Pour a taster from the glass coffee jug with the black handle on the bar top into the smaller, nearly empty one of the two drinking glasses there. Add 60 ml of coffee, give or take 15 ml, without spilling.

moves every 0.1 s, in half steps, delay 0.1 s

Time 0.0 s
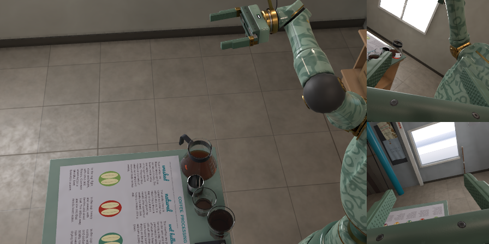C553 R524693471402507481481506598110e583685409 L621729326454506589586480546110e693777298

hold
R497506500500502497500
R493516502498502493500
R486534501494504485500
R479554501492508475497 L502498501
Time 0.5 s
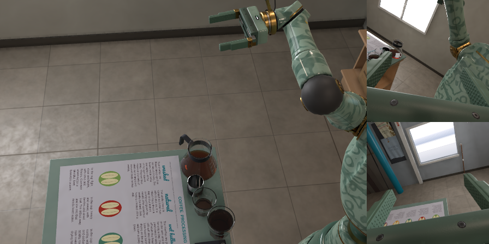C553 R523697471402512482483509598110e581687408 L622729326454506589586480546110e693777298

R472566500491510470500
R470570499491512470500
R472572500491512470500
R473572501490512468494
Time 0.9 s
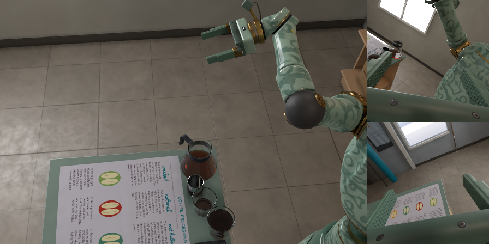C553 R516713471406533489495518598107e572698405 L621729326454506589586480546110e693777298

R476572501491512467500
R477570499491510467496
R477570499490512468500
R476570498490512468495
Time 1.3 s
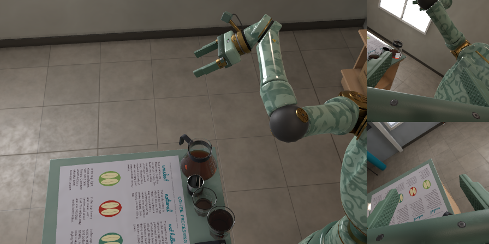C553 R511729471417555493509526596097e565709404 L622729326454506589586480546110e693777298

R477566499491510467500
R480566499491510467495
R481566498491512470500
R481564498491512470495
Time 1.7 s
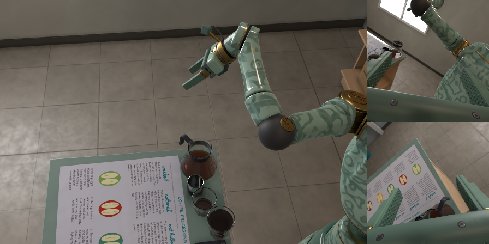C553 R506744471432573494524529592087e560719405 L622729326454506589586480546110e693777298

R484562497490512468500
R485560496490512468496
R485560496490510468500
R487558497491510467495
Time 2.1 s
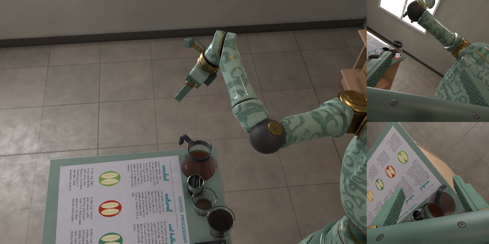C553 R502758470452587492539529587078e556726408 L622729326454506589586480546110e693777298

R490556497491512467500
R491554495491512470495
R493552496491512470500
R494550495490512468496
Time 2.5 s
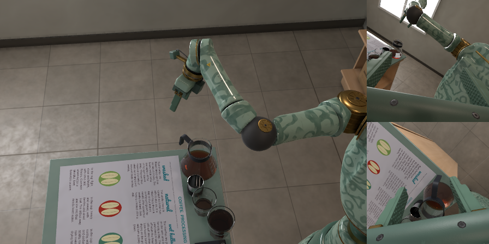C553 R499771469474596489554524581068e552731415 L622729326454506589586480546110e693777298

R495548493490510468500
R495546493490510468497
R498544493490512468500
R501542493491512470497
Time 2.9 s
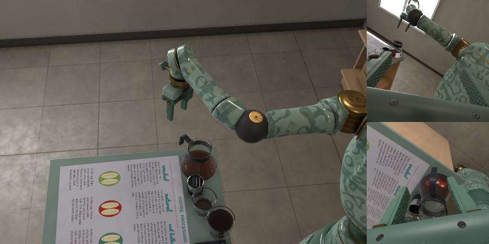C553 R498782467498598481566515574061e549734424 L622729326454506589586480546110e693777298

R502538491491512470500
R504536493490512468500
R506534492490510471500
R506534492493508477500
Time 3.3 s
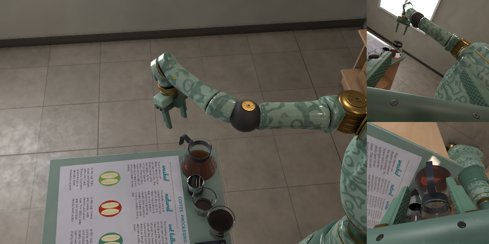C553 R499790465520594473574504567058e547738436 L621729326454506589586480546110e693777298

R505532491494506485500
R506526492
R505518494500500500500
R503506497
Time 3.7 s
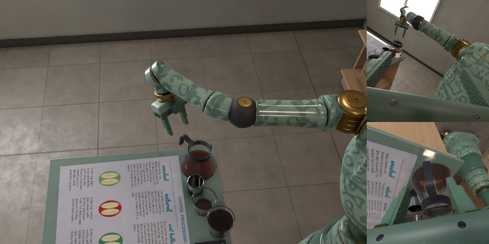C553 R500796463525592470576500565058e547742439 L621729326454506589586480546110e693777298

hold
hold
hold
hold
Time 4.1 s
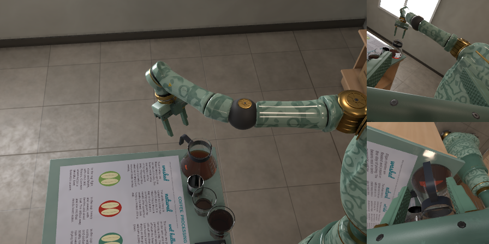C553 R500796463525592471576500565058e547742439 L622729326454506589586480546110e693777298

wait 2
R500498500
hold
R502498501
hold
R503502500
R505516497
R509532495500500500489
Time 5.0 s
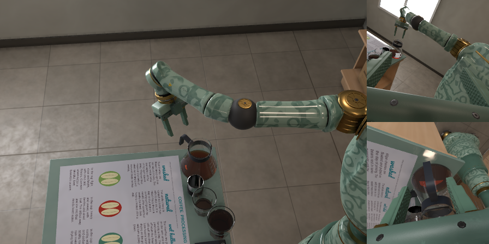C553 R500797463525592471576500565058e547743438 L622729326454506589586480546110e693777298

R513548490
R517558485500500500487
R517556485
R514546486
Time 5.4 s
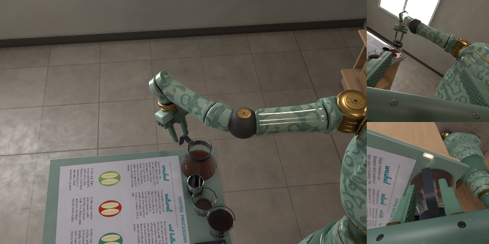C553 R503808461525592471576500565035e548751432 L621729326454506589586480546110e693777298

R510532490
R507518495
R504508498
hold
